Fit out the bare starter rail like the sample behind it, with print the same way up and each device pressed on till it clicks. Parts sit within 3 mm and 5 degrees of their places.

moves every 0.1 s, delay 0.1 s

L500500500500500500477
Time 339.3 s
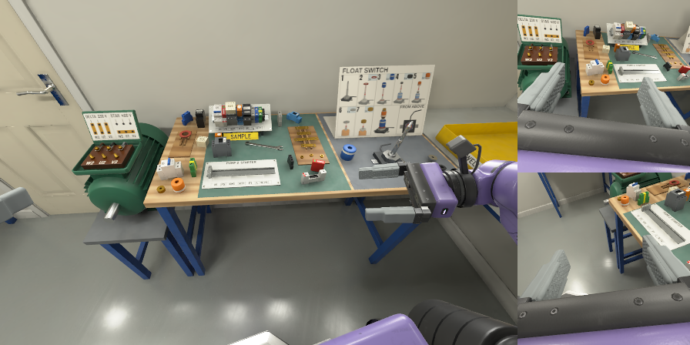C546 R553584314408533519520497598094e623600229 L403561297517530594598500482094e380589176

L501505509499499500500
L503513522498497500500
L505524538497495501500
L507532551496493501500
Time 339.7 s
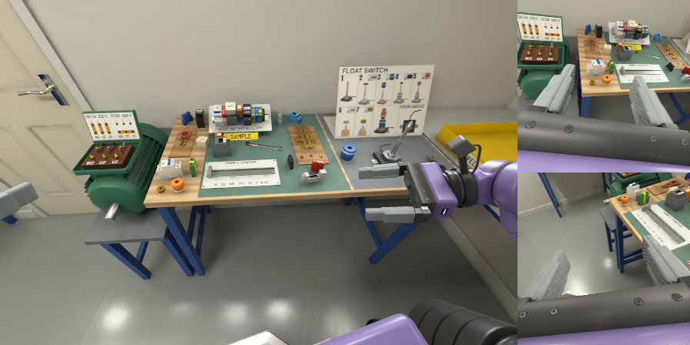C546 R553584314408533519520497598094e623600230 L403564302515532594599500484071e378587178

L509537559495492501500
L510539561494491500500
L509539561495491500500
L509539561495491500500
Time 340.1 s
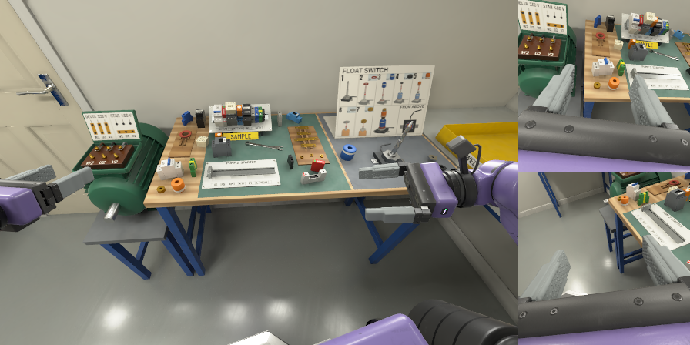C546 R553584314408533519520497598094e623600229 L406577323506539592600500494071e370577195

L509539561495491500500
L509539561495491500500
L509539561495491500500e509494574
L509539561495492500500e516499573
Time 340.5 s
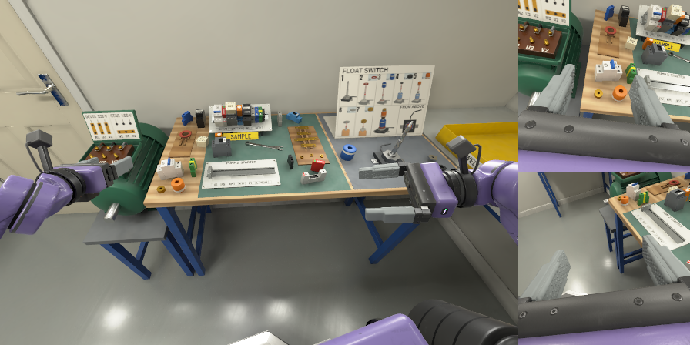C546 R553584314408533520520497598094e623600229 L409592345496545589600500505071e367570221

L510539560495492500500e521502569
L510538560495491500500e527506567
L510538559495491499500e532507563
L509538559495491499500e537510559
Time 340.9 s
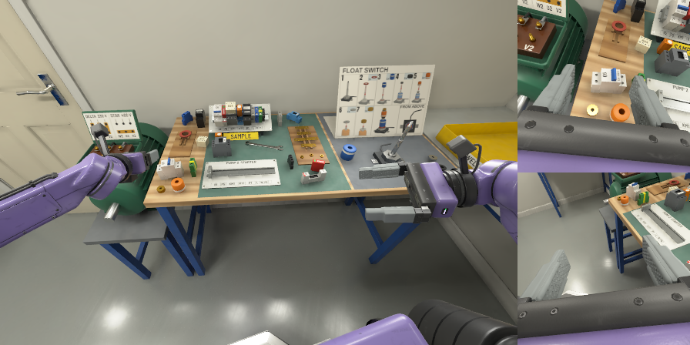C546 R553584314408533520520497598094e623600229 L413606368487551585599500515071e374570247

L508536550496493499500e536511549
L506532536497495499500e529513535
L503523520498497500500e517513519
Le509507509
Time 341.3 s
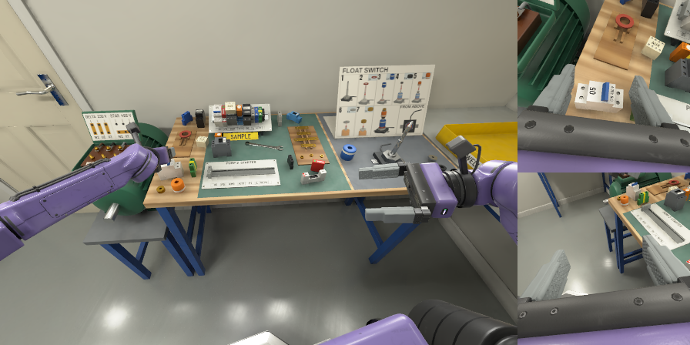C546 R553585314408533519520497598094e623600229 L415619385481556581597500523071e386574266

L499503502
hold
hold
L500501501
L500508504
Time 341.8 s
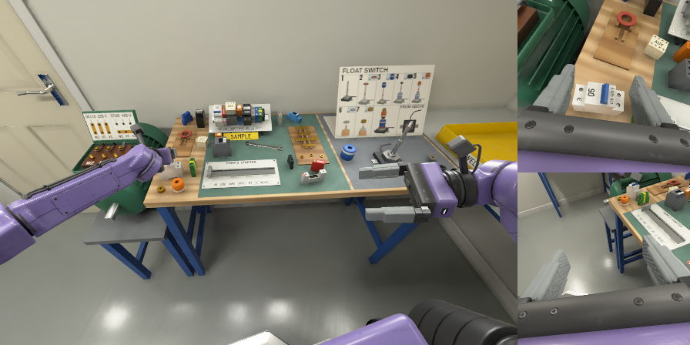C546 R553584314408533519520497598094e623600229 L415621386480556580597500524071e389576268

L500515506
L500519506
L500519503500500499500
L500518501
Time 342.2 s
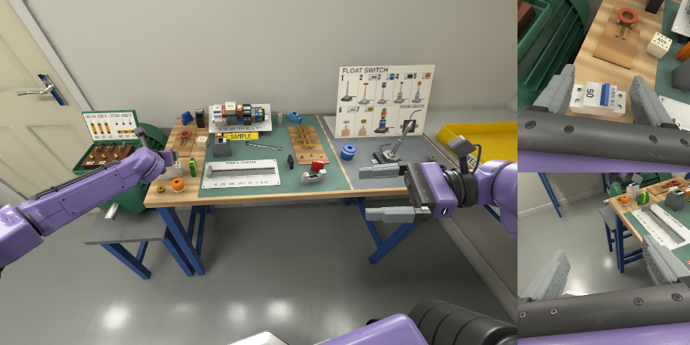C546 R553584314408533519520497598094e623600229 L415625388480556580597500524071e390578270

L499516499
L500512499
L500507500
hold
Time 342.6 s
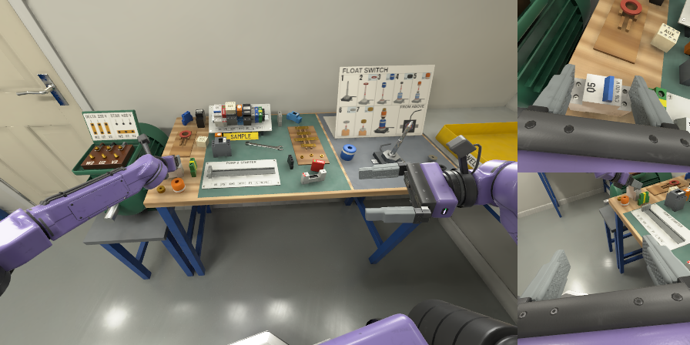C546 R553584314408533519520497598094e623600229 L415631388480556580597500524071e391581270

hold
hold
L500500499500500500460
L500500500500500500460
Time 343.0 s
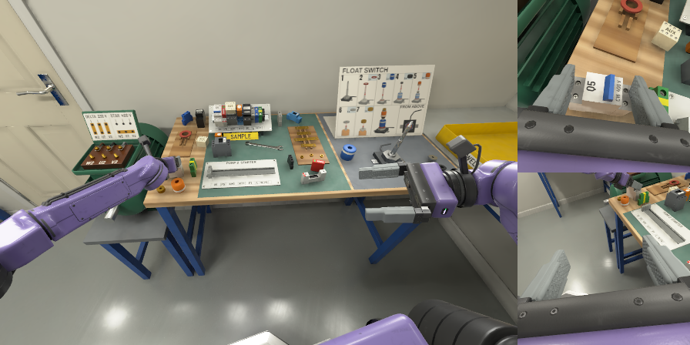C546 R553584314408533519520497598094e623600229 L415632388480556580597500524071e391581270

L500500500500500500460
L500500500500500500490
L500500500500500500490
L500500500500500500490
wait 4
L500500500500500500510
L500500500500500500508
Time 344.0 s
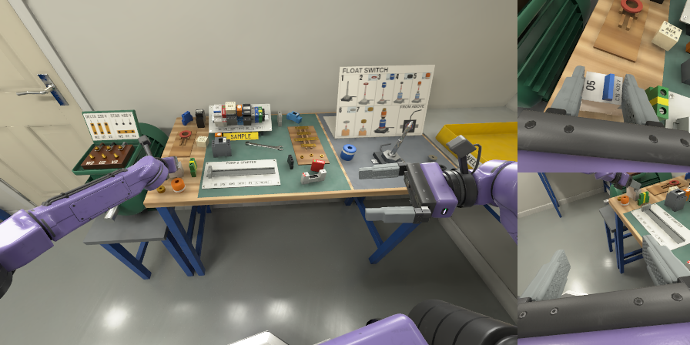C546 R553584314408533519520497598094e623600229 L415632388480556580597500524048e391581270

hold
hold
L501499499
L501499498
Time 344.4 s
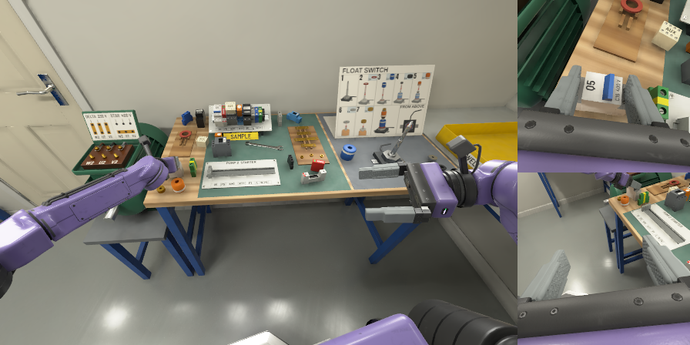C546 R553584314408533519520497598094e623599229 L415632388480556580597500524056e391581270

L501499497501500500460
L500500498501500500460
L499502500500500500490
L499502500499500500490
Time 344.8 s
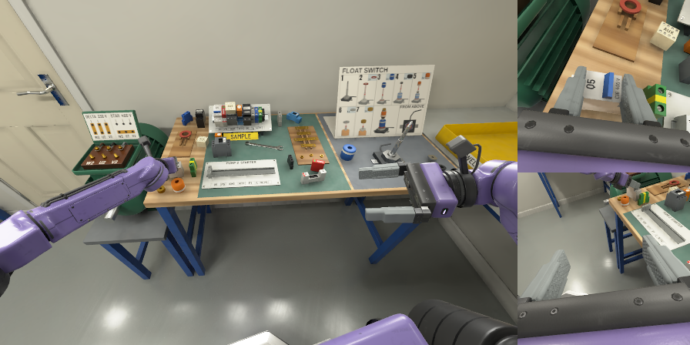C546 R553584314408533519520497598094e623600230 L416631387480555581597500524045e390581270

L499502500499500500490
hold
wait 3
L499488498
L500473494
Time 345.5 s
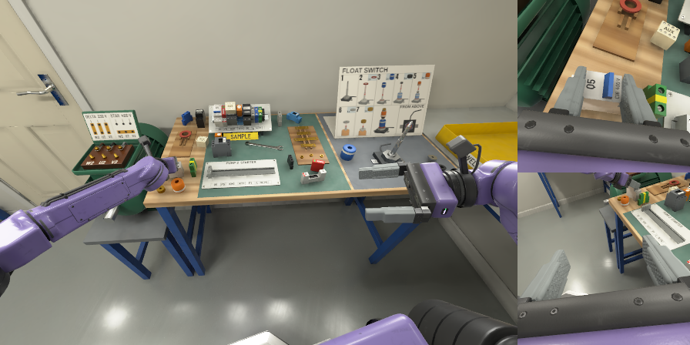C546 R553584314408533519520497598094e623600229 L416631387480556581597500524045e390581270

L502456484
L504449472
L505445465
L505445463
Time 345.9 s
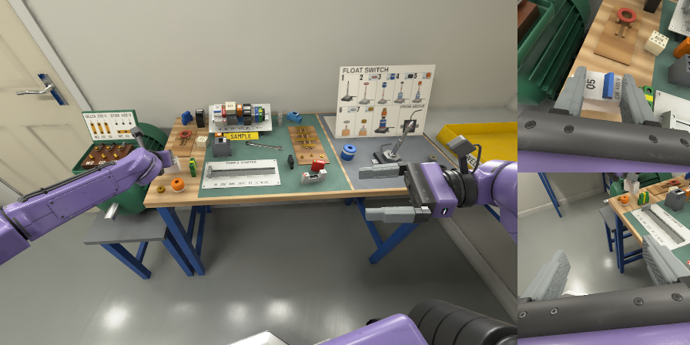C546 R553584314408533519520497598094e623599229 L416619382480556580597500524045e386574265

L504450466
L504457471
L502472482
hold
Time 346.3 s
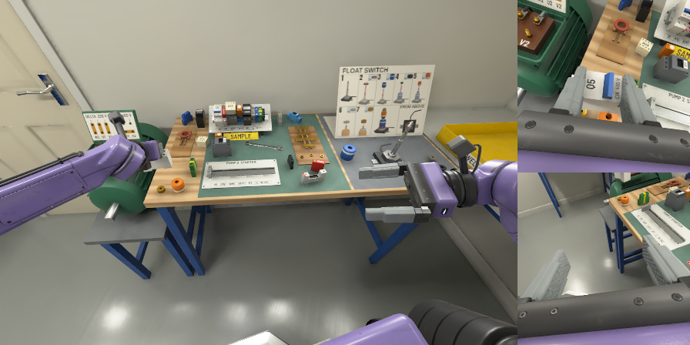C546 R553584314408533519519497598094e624600229 L418601369480556580597500524045e380565257

L500497499
hold
hold
L501499499 B501500499
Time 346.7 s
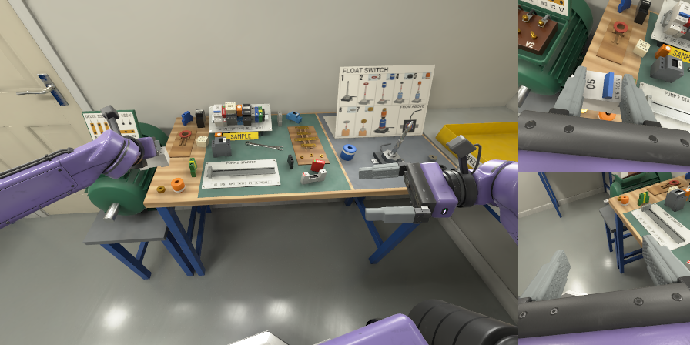C546 R553584314408533519520497598094e624599229 L418598367480556580597500524045e380563255

B506500492
B515500479
B526499462
R501501503 L501502504500500500500 B535498448
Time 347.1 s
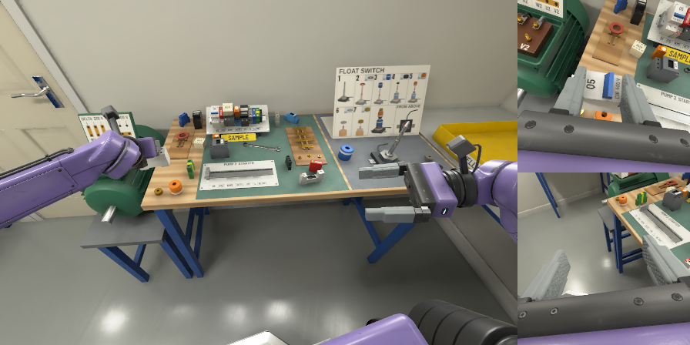C545 R553584315408533520520497598094e623600231 L418597368480556581597500524045e380563257

B543498438
L502500503 B549497433
B551497428
B551496427
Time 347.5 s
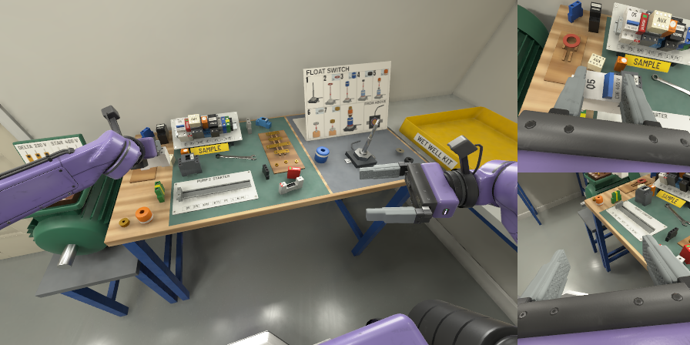C546 R553584314408533519520497598094e623600229 L419597368480556581597500524045e380563256

B548497431
R502500499 B544497439
B536498450
R500499498 L500498497 B527499462
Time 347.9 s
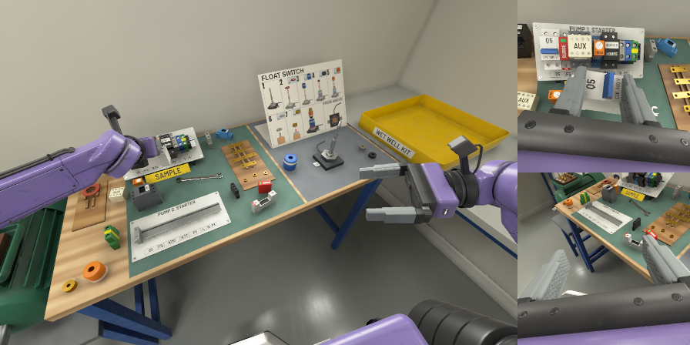C546 R553584314408533519520497598094e623599228 L419598368480556580597500524045e380563255

B516499478
R499499497
R499499497 L499497495
hold
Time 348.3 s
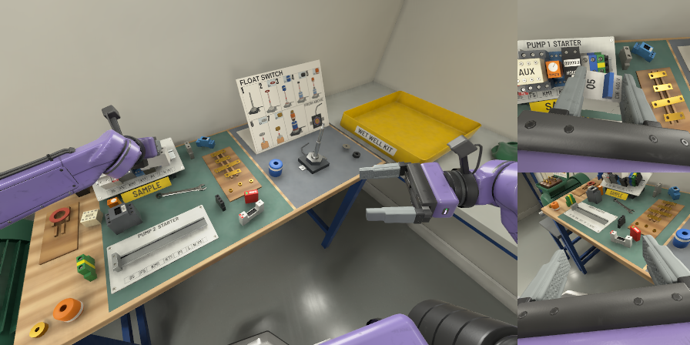C546 R553584314408533519520497598094e623599228 L419598367480556580597500524045e380563255

L499499498
hold
hold
L500499500
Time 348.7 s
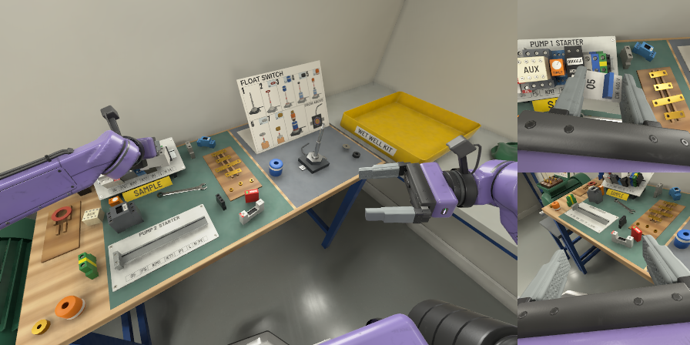C546 R553584314408533519520497598094e623599229 L418597367480556581597500524045e380563255

hold
hold
hold
L500504489500508500500
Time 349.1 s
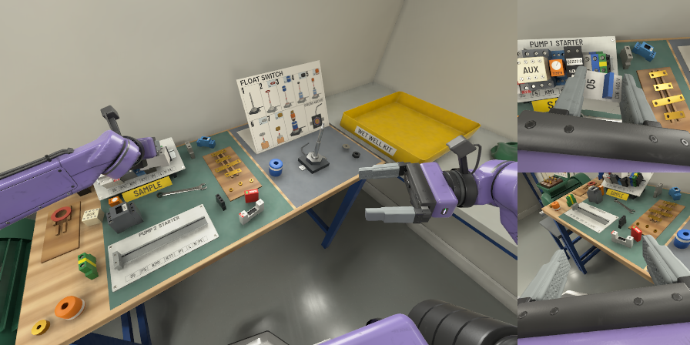C546 R553584314408533519520497598094e623599229 L418597367480556581597500524045e380563255

L499509476500516500500
L497514463500524500500
L497516456500528500500
L498518453500530500500
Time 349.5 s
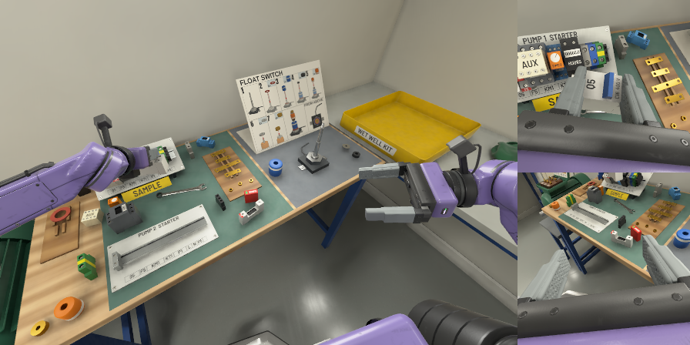C546 R553584314408533519520497598094e623599229 L418600360494556583600500508045e374566246

L499518452500531500500
L499514452500531500500
L498510451500531500500
L497506450500531500500
